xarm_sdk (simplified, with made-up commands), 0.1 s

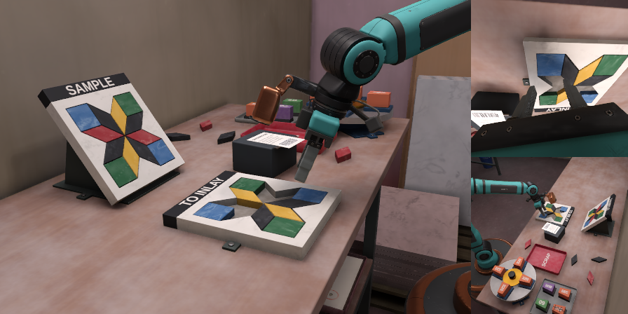R 366 470 74, 29 19 -94, -55 84 0, 53. Camera -80 1077 367, 68 -65 -34, -70 -71 -3
arm.set_servo_cartesian([366.2, 470.1, 74.0, 180.0, 20.2, -146.9])
arm.set_gripper_position(413)

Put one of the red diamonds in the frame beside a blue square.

arm.set_servo_cartesian([385.5, 402.9, 80.3, 180.2, 19.5, -134.8])
